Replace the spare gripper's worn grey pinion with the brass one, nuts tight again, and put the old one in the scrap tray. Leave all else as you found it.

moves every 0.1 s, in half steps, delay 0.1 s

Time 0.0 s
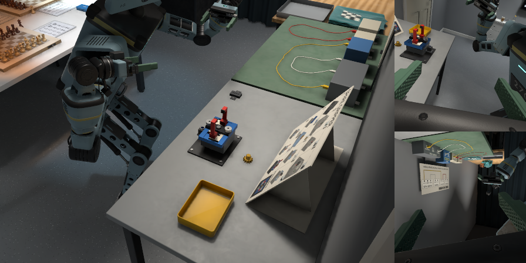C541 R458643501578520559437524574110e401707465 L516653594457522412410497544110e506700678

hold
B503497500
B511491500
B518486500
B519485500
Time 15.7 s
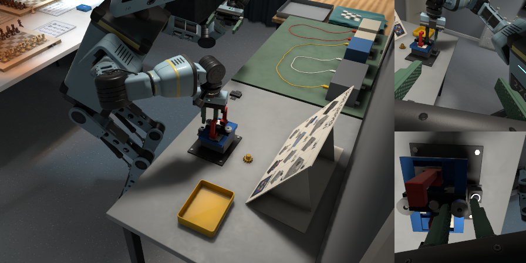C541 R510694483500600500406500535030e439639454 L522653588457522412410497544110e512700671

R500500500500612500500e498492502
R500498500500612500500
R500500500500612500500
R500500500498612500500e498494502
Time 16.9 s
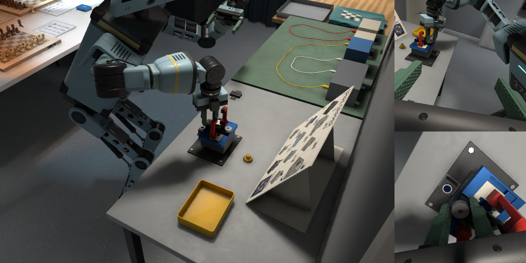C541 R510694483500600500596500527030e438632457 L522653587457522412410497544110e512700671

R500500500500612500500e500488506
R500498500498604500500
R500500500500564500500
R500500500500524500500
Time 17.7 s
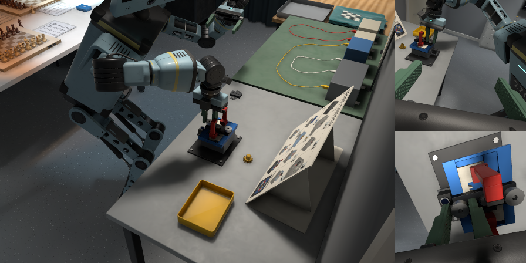C541 R510695483500600500586500449023e438628459 L522653587457522412410497544110e512700671

hold
hold
R500500500500500500492
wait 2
R500500500500454500500
R500500500500406500500e501516492
R500500500500390500500
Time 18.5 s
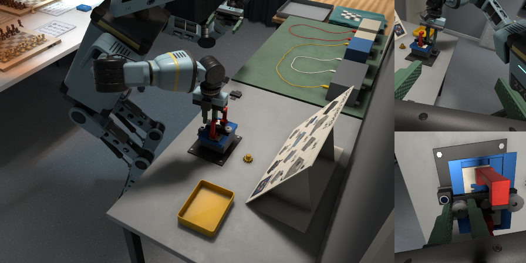C541 R510695483500600500595500470023e438629458 L522653587457522412410497544110e512700671

R500500500500390500500
R500500500500388500500e501518492
R500500500500386500500
R500500500500388500500
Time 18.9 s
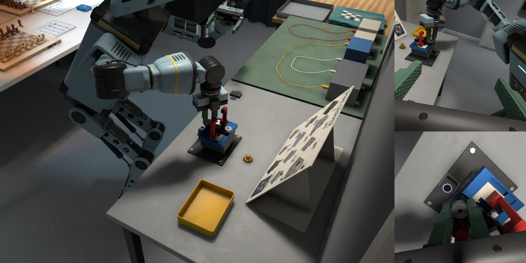C541 R510694483500600500586500550023e438632457 L522653587457522412410497544110e512700671

R500500502500388500500
R500500502500388500500e502516494
R500500502500388500500
R500500500500388500500
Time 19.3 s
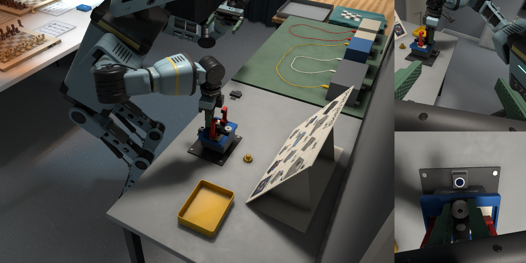C541 R510694483500600500531500595023e438635456 L522653587457522412410497544110e512700671

R500500502500388500500
R500500502500388500500e502512496
R500500502500388500500
R500500502500388500500
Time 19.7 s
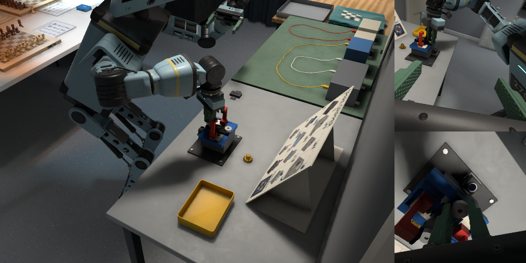C541 R510694483500600500441500581023e438637455 L522653587457522412410497544110e512700671

R500500502500388500500e502512496
R500500502500386500500
R500500502500388500500
R500500502500388500500
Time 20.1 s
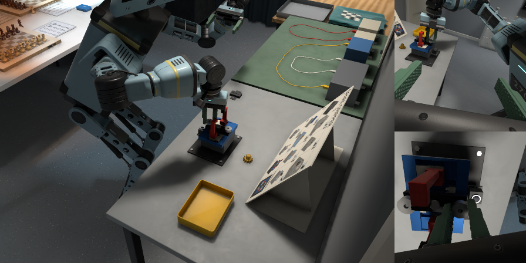C541 R510694483500600500400500510023e439639454 L522653587457522412410497544110e512700671

R500500502500390500500e500512496
R500500502500388500500
R500500502500388500500
R500500502500388500500
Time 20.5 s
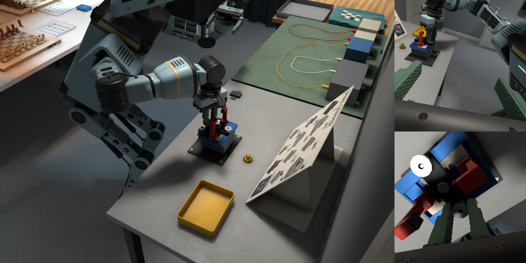C541 R510694483500600500426500433023e439641454 L522653587457522412410497544110e512700671

R500500502500386500500e502508498
R500500502500388500500
R500500502500394500500
R498500502500434500500
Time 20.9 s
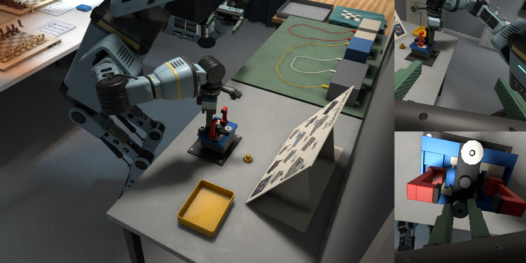C541 R510694483500600500500500400023e439642453 L522653587457522412410497544110e512700671

R498500502500484500515
R500500502500544500507e502502500
R500500500500590500500
R500502498500608500500
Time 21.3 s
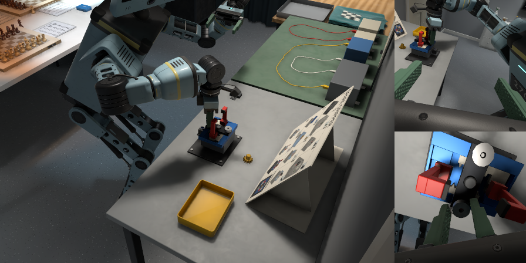C541 R510694483500600500495500400030e439643453 L522653588457522412410497544110e512700671

R500500500500610500500e500494502
R500500500500612500500
R500500500500614500500
R500500500500612500500e498496500
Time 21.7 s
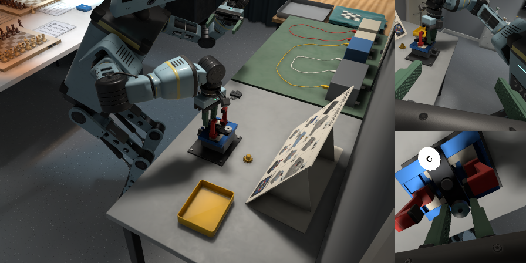C541 R510694483500600500423500436030e439641454 L522653587457522412410497544110e512700671

R500500500500612500500
R500500500500612500500
R500498500500612500500
R500500500500612500500e498494502
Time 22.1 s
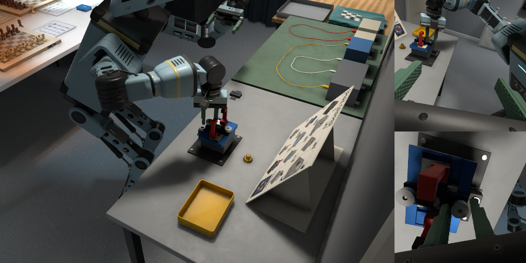C541 R510694483500600500401500514030e439639454 L522653587457522412410497544110e512700671

R500500500500614498500
R500500500500612500500
R500498500500612500500e500494502
R500500500500612500500
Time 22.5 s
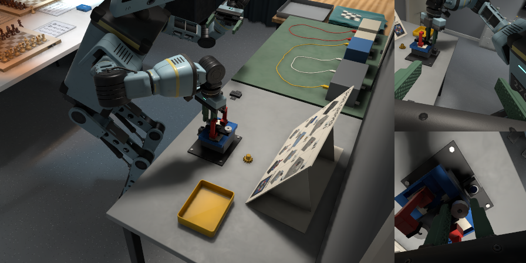C541 R510694483500600500444500583030e438637455 L522653587457522412410497544110e512700671

R500502500500612500500
R500500500500612500500
R500498500500612500500e502492504
R500500500500612500500
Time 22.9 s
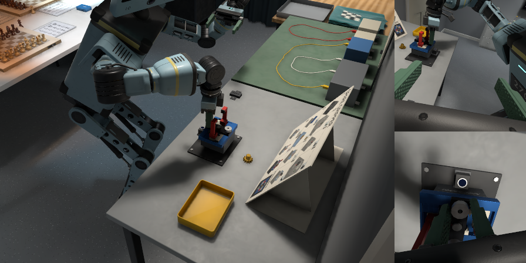C541 R510694483500600500524500597030e438635455 L522653587457522412410497544110e512700671

R500500500500612500500
R500500500500612500500e502488506
R500500500500612500500
R500500500500612500500
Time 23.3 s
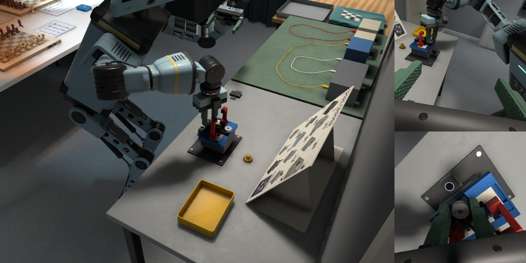C541 R510694483500600500588500547030e438633456 L522653588457522412410497544110e512700671

R500498500500612500500e502486506
R500500500500612500500
R502500500500604500500
R500500500500566500500
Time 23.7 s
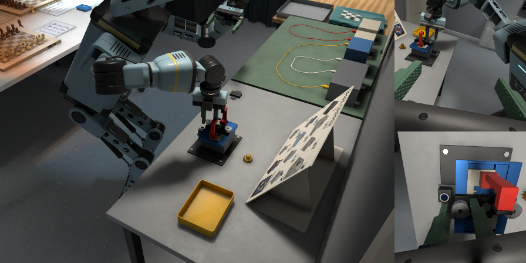C541 R510694483500600500597500476030e438630458 L522653587457522412410497544110e512700671

hold
R500500500500504500500
R500500500500500500488
hold
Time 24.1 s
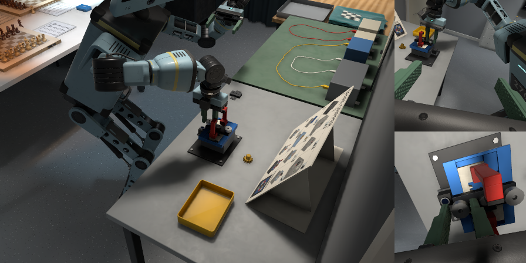C541 R510694483500600500586500448028e438628459 L522653587457522412410497544110e512700671

hold
hold
R500500500500500500492
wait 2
R500500500500454500500e500514494
R500500500500406502500
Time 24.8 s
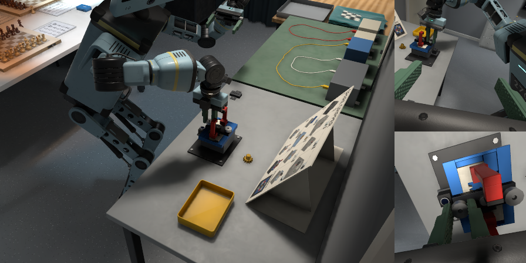C541 R510694483500600500588500452023e438628459 L522653587457522412410497544110e512700671

R500500500500390502500
R500500500500390500500
R500500500500388500500e501518492
R500500500500388500500
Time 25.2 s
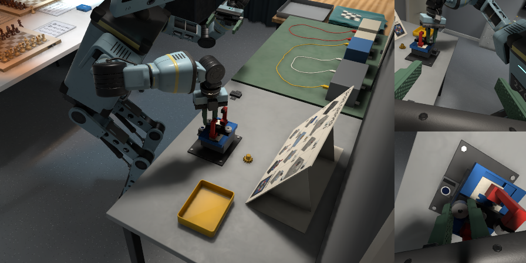C541 R510694483500600500595500531023e438631457 L522653587457522412410497544110e512700671

R500500500500388500500
R500500500500386500500e502514494
R500500500500388500500
R500500500500388500500
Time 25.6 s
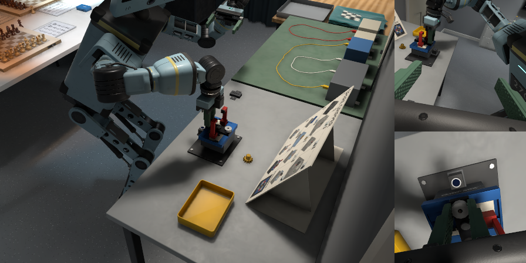C541 R510694483500600500540500592023e438635456 L522653587457522412410497544110e512700671

R500500500500388500500
R500500502500388500500e504514496
R500500502500388500500
R500500502500388500500
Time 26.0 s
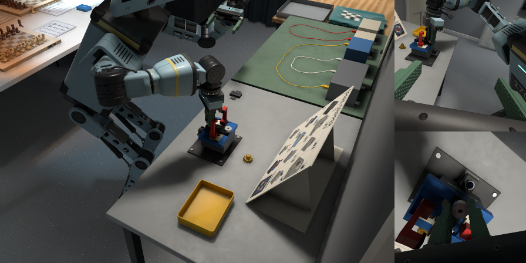C541 R510694483500600500459500591023e438637455 L522653587457522412410497544110e512700671

R500500502500388500500
R500500502500388500500e502512496
R500500502500388500500
R500500502500386500500
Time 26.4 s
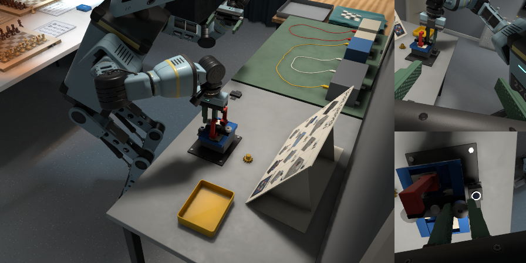C541 R510694483500600500405500531023e439639454 L522653587457522412410497544110e512700671

R500500502500386500500
R500500502500388500500e502512496
R500500502500388500500
R498500502500388500500
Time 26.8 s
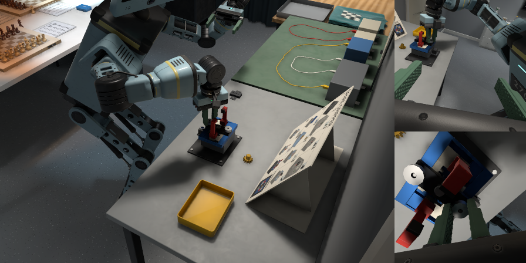C541 R510694483500600500414500450023e439641454 L522653587457522412410497544110e512700671

R498500502500388500500
R498500502500388500500e504512498
R498500502500388500500
R498500502500396500500
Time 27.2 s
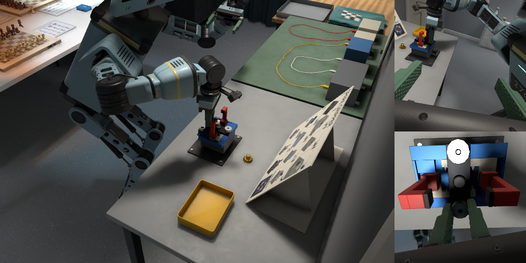C541 R510694483500600500479500402023e439642453 L522653587457522412410496544110e512700671

R498500502500434500500
R498502502500482500514
R498502502500540500507
R500500502500584500500e500500500
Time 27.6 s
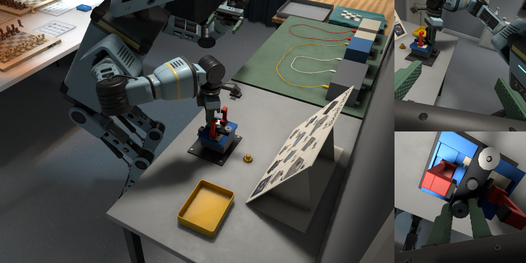C541 R510694483500600500514500401033e439643453 L522653587457522412410497544110e512700671

R500498500500602500500
R500500498500606502500
R500500500500606500500
R500500500500606500500e498498500
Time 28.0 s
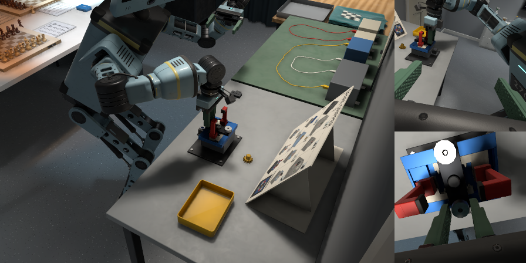C541 R510694483500600500442500418030e439642453 L522653587457522412410497544110e512700671

R500500500500604500500
R500500498500604500500
R500500500500606500500
R500500502500606500500e500494502
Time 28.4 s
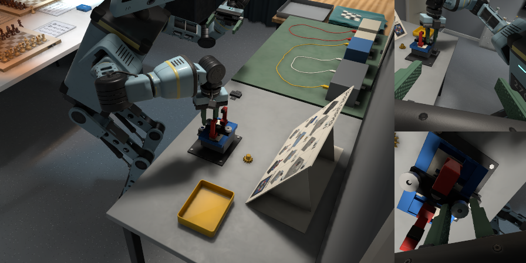C541 R510694483500600500401500483030e439640454 L522653587457522412410497544110e512700671

R500500500500604500500
R500500500500604500500
R500500500500604500500
R500500500500606500500e500496502
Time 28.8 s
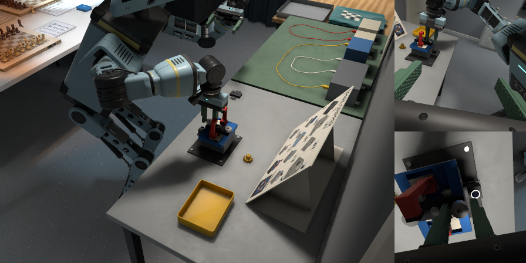C541 R510694483500600500418500557030e439638454 L522653587457522412410497544110e512700671

R500500500498606500500
R500500500498606500500
R500498500500606500500e498492502
R500500500500604500500
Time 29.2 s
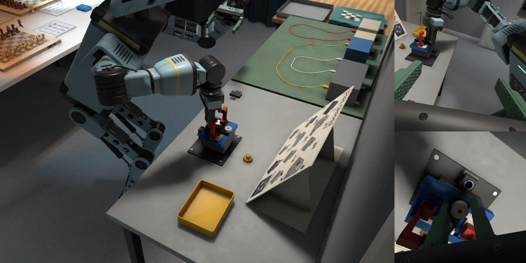C541 R510694483500600500484500599030e439636455 L522653587457522412410497544110e512700671

R500502500500604500500
R502500500500604500500
R500498500500606500500e496492502
R500500500500604500500
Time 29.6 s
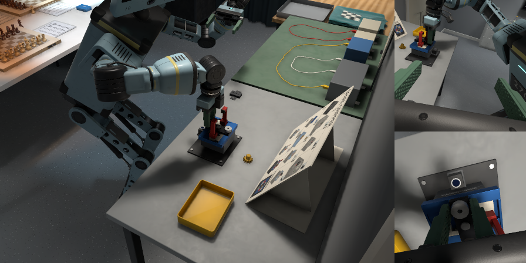C541 R510694483500600500558500582030e438634456 L522653587457522412410497544110e512700671

R500500500500604500500
R500498500498598500500e500490504
R500500500498562500500
hold
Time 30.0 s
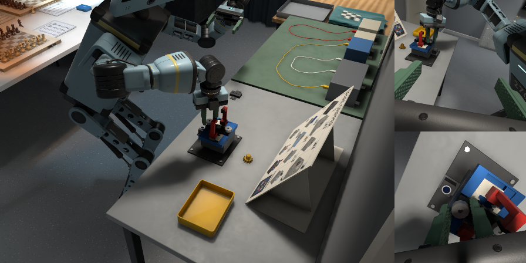C541 R510694483500600500597500523030e438632457 L522653588457522412410497544110e512700671

hold
R500498500500500500488
hold
hold
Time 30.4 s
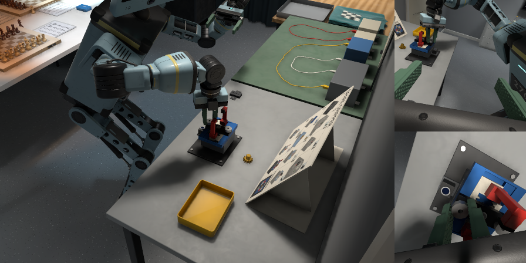C541 R510694483500600500598500518023e438632457 L522653587457522412410497544110e512700671

hold
R500500500500500500492
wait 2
R500500500500456500500
R500500500500414500500
R500500500500398500500
R500500500500398500500e500516494
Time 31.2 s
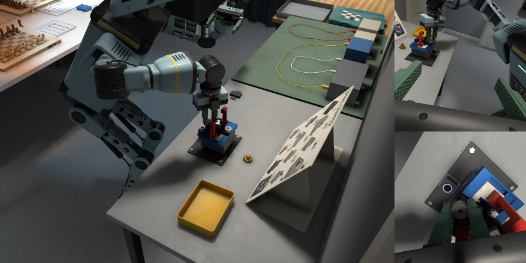C541 R510694483500600500588500548023e438633456 L522653587457522412410497544110e512700671

R500500500500396500500
R500500500500396500500
R500500500500398500500
R500500500500398500500e502512496
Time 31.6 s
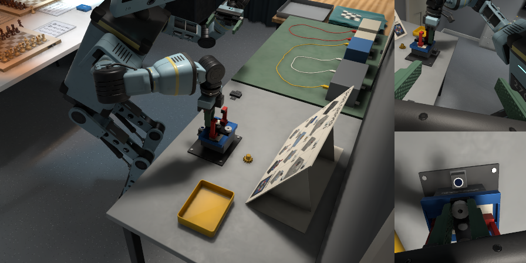C541 R510694483500600500529500596023e438635455 L522653587457522412410497544110e512700671

R500500502500396500500
R500500502500396502500
R500500502500396502500
R500500502500398500500e502512496
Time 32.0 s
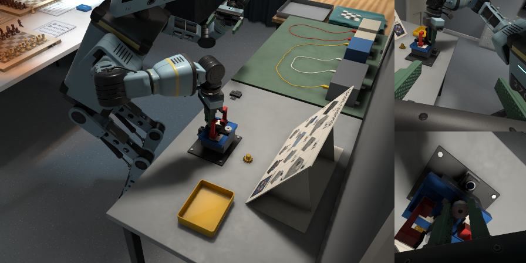C541 R510694483500600500455500589023e438637455 L522653587457522412410497544110e512700671

R500500502502398500500
R500500502500398500500
R500500502500396500500
R500500502500396502500e502512496
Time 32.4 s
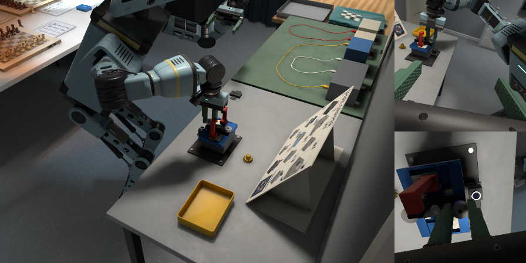C541 R510694483500600500405500533023e439639454 L522653587457522412410497544110e512700671

R500500502500396500500
R500498502502396500500
R498498502500396502500
R498496502500398502500
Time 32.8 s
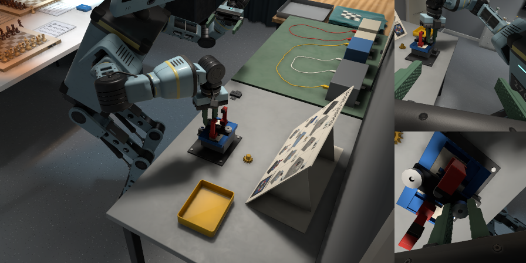C541 R510694483500600500410500457023e439641454 L522653587457522412410497544110e512700671

R498496502500398502500e502508498
R500494502500396500500
R500498502502396500500
R498498502502404500500
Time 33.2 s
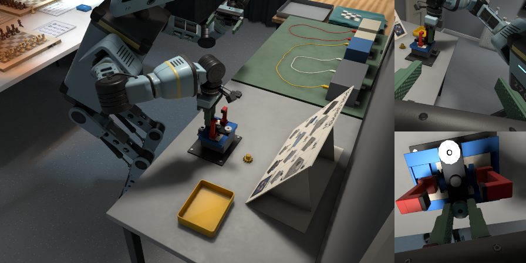C541 R510693483500600499465500406023e439642453 L522653587457522412410497544110e512700671

R498498500500440500500
hold
hold
hold
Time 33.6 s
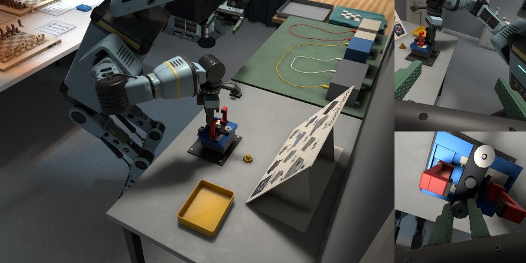C541 R510693483500600500510500401023e439642453 L522653587457522412410497544110e512700671

R498488502e502502500
R494476500500502500500e498500500
R476480494498518498500e478504492
R457490485496538496500
